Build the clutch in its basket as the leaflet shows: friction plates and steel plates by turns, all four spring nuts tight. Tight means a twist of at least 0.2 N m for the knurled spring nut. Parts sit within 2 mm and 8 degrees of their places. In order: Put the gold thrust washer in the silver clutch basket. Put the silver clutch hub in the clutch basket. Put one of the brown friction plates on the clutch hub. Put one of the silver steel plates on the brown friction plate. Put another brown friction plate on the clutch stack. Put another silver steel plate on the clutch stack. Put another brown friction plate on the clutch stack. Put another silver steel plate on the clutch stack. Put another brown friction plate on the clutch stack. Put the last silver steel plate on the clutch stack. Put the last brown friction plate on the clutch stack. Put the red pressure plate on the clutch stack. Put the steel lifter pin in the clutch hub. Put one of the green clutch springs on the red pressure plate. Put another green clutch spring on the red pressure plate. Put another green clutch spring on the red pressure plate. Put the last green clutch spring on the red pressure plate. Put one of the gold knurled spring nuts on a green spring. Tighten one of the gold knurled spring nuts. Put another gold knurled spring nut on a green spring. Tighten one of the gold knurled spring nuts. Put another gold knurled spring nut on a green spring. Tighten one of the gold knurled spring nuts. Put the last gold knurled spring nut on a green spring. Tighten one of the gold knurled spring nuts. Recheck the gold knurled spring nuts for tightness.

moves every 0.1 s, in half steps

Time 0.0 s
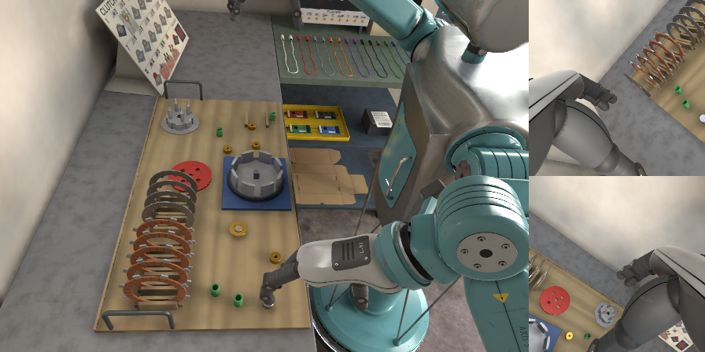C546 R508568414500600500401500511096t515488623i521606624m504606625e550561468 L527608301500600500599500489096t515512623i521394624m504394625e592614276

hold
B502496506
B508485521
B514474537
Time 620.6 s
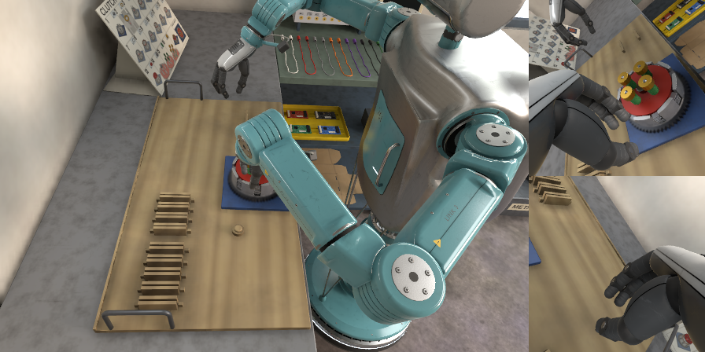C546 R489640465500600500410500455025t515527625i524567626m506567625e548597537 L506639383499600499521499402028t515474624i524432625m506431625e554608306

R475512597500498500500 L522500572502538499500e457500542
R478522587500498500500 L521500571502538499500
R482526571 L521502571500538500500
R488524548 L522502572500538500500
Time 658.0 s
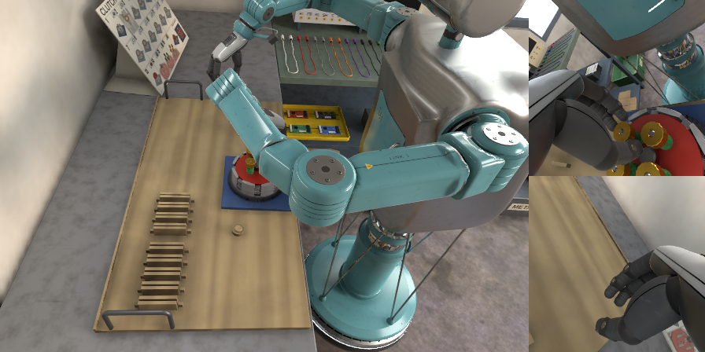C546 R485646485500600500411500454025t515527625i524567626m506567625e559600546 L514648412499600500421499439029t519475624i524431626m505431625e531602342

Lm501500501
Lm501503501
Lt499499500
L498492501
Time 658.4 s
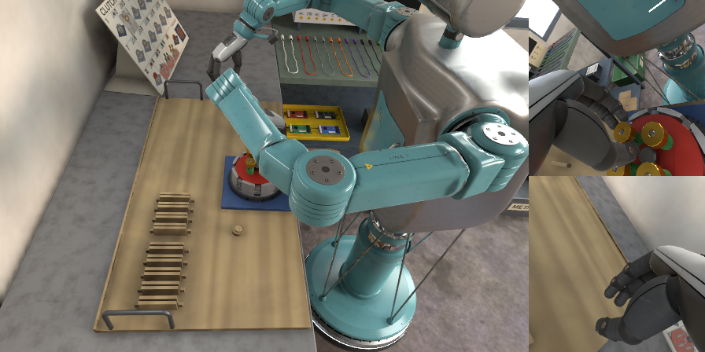C546 R485646485500600500411500454025t515527625i524567626m506567625e559600546 L515648412500600500421500439028t516474624i524432625m506432625e531602342

L500482500t499503501i500497501m500497500e500484497
L498470494500494500500t499509500i500492500m500491500
L495462484500488500500t500514500i500487500m500486500
L492464471500478500500t500517500i500484500m500484500
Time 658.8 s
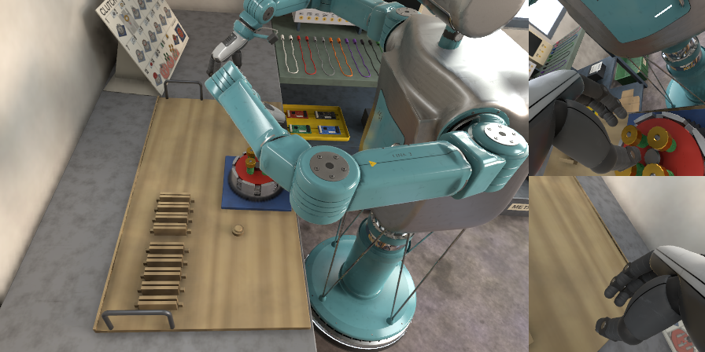C546 R485646485500600500411500454025t515527625i524567626m506567625e559600546 L514643411500600500424500436043t515482624i524424625m507424626e531598340

L487474459500470500500t500518500i500482500m500483500
L486486450500464500500t500518500i500484500m500483500
L484494449500462500500t500515500i500483499m500482500
L486498450500462500500t500513498i500487498m500486499e529494443
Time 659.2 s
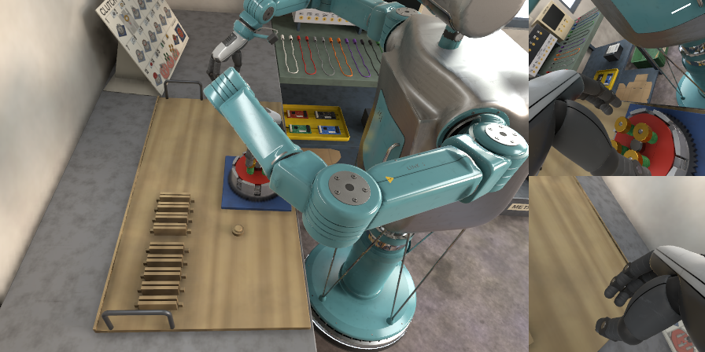C546 R485646485500600500411500454025t515527625i524567626m506567625e559600546 L511639401499600500442499418088t515504625i524402626m507402626e536597328

L486500450502462499500e532492444
L484502449502462499500m500497500
L484502449500462500500t500502500i500499500
L484500449500462500500
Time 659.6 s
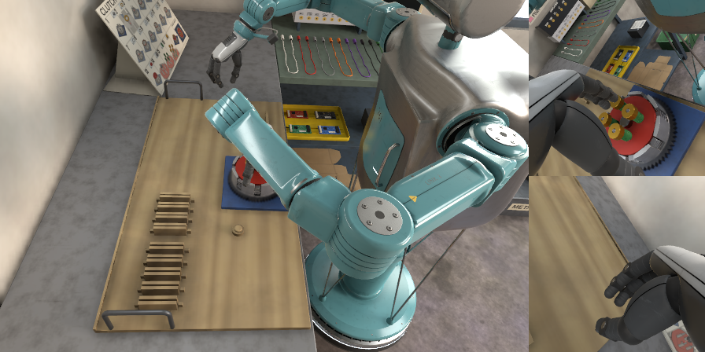C546 R485646485500600500411500454025t515527625i524567626m506567625e559600546 L508639390500600500468500405096t515512623i524394624m507393625e544596316

L486500450500462500500
L486500450500462500500
L484500449499462498500
L484500449500462500500
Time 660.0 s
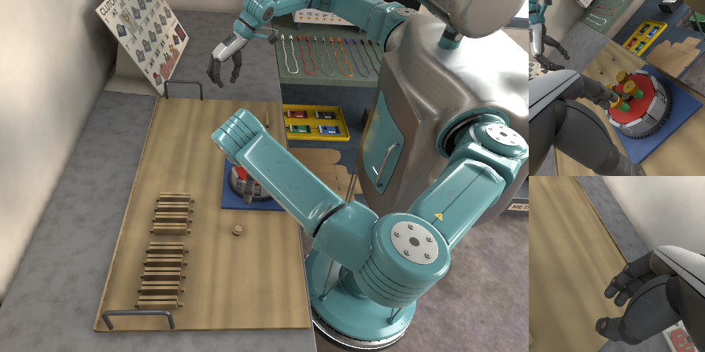C546 R485646485500600500411500454025t515527625i524567626m506567625e559600546 L505639379500600500496500400096t515512623i524394624m507393626e552596307

L486500450500462500500e539492466
L487500449500464500500e537490470
L486500450500464500500
L484500449500462500500
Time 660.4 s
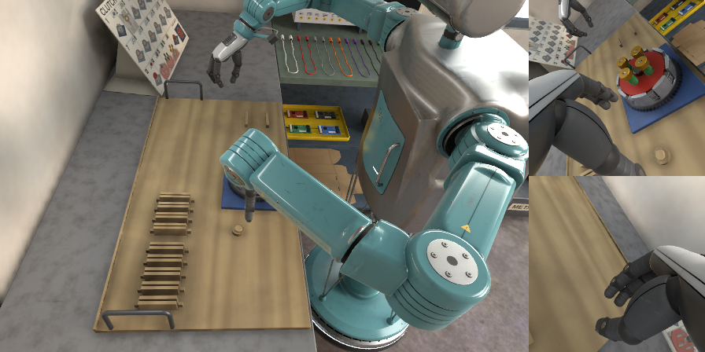C546 R485646485500600500411500454025t515527625i524567626m506567625e559600546 L502639368500600500524500403096t515512623i524394624m507393626e560595300

L484500449500462500500
L486500450500462500500
L486500450500462500500
L484500449500462500500
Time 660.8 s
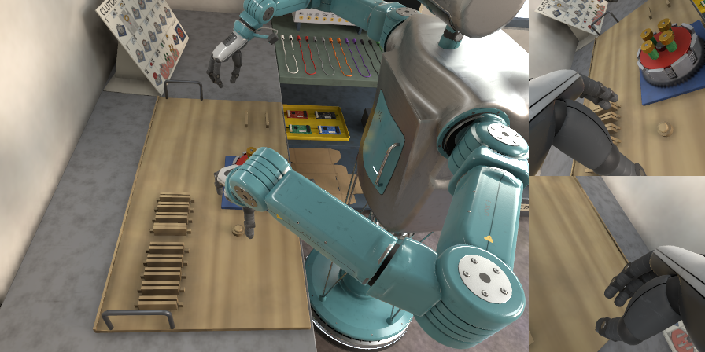C546 R485646485500600500411500454025t515527625i524567626m506567625e559600546 L498639357500600500550500414096t515512623i524394624m507393626e567595295

L484500449500462500500
L486500450498462501500
L486502450498462501500
L486508450500462500500
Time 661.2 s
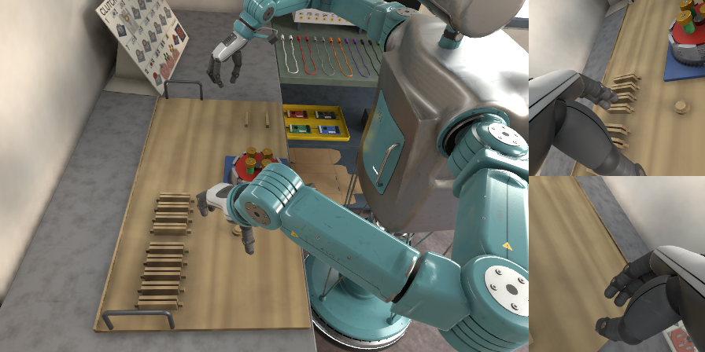C546 R485646485500600500411500454025t515527625i524567626m506567625e559600546 L495639346500600500573500431096t515512623i524394624m507393626e573595292

L484516449500462500500
L486522450500464500500
L486526454500466500500e513498494
L490522465500472500500
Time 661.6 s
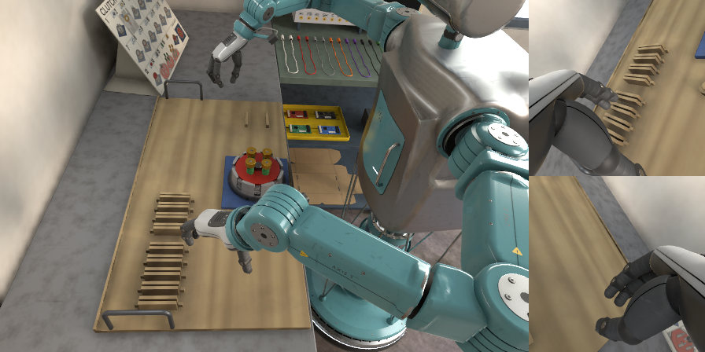C546 R485646485500600500411500454025t515527625i524567626m506567625e559600546 L492644336500600501589500454096t515512623i524394624m507393626e577596291

L494514477498482501500
L497510487498492501500
L499504496
hold
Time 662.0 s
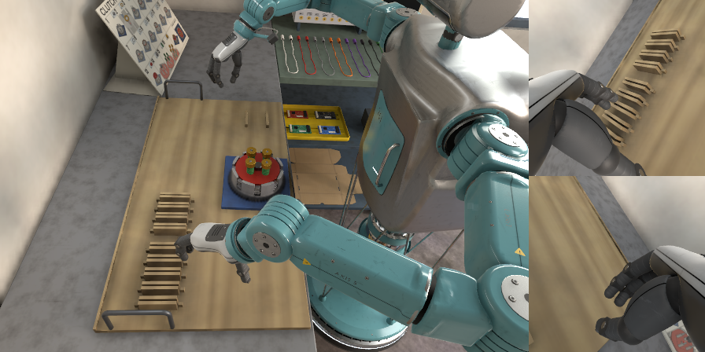C546 R485646485500600500411500454025t515527625i524567626m506567625e559600546 L491646332500600500592500461096t515512623i524394624m507393626e578596290

hold
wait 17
Rt501497500i500503500m500503500
Rt501491500i500509500m500509500
Rt500486500i500514500m500514500
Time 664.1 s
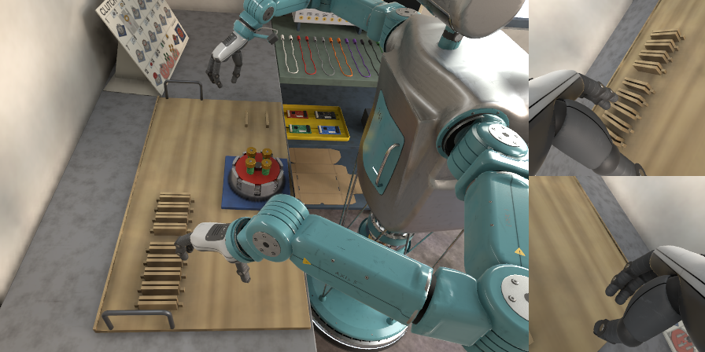C546 R485646485500600500411500454036t515521625i524573626m506573625e559600546 L491646332500600500592500461096t515512623i524394624m507393626e578596290

Rt500483500i500517500m500516500
Rt500482500i500517500m500517500
Rt500482500i500517500m500517500
Rt500482499i499515500m500518500
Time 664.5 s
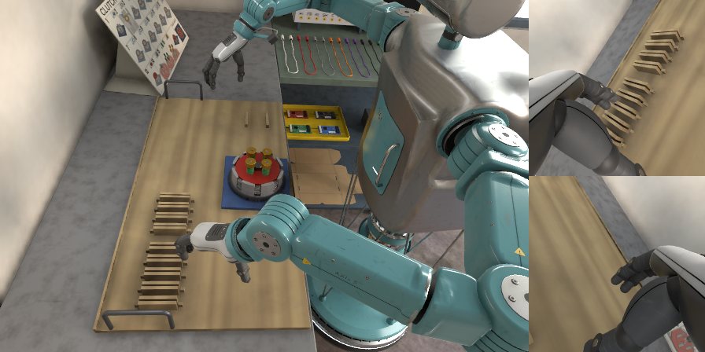C546 R485646485500600500411500454081t515499625i524595626m506595626e559600546 L491646332500600500592500461096t515512623i524394624m507393626e578596290

Rt500486498i499511499m500515500
Ri500508498
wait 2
Ri500503499
hold
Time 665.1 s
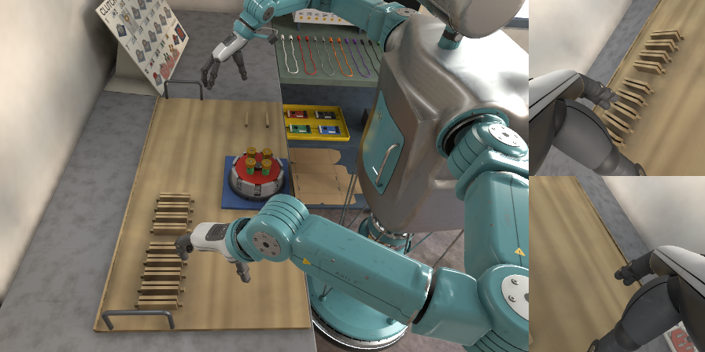C546 R485646485500600500411500454096t515488623i524604625m506607626e559600546 L491646332500600500592500461096t515512623i524394624m507393626e578596290

hold
hold
hold
hold
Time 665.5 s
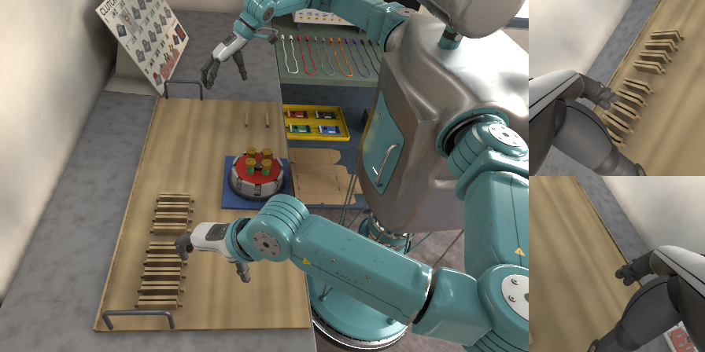C546 R485646485500600500411500454096t515488623i524605625m506607626e559600546 L491646332500600500592500461096t515512623i524394624m507393626e578596290

hold
hold
hold
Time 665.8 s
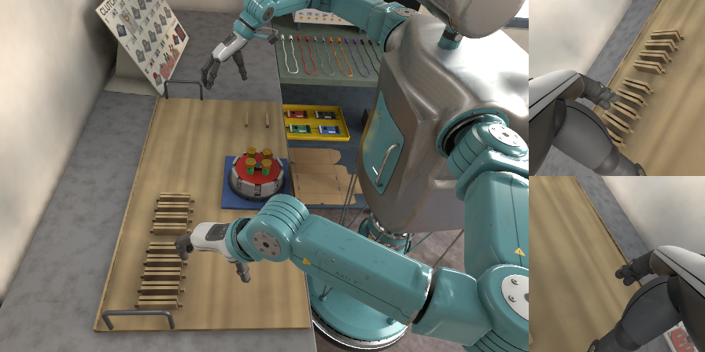C546 R485646485500600500411500454096t515488623i524605625m506607626e559600546 L491646332500600500592500461096t515512623i524394624m507393626e578596290

hold
hold
hold
hold
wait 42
done
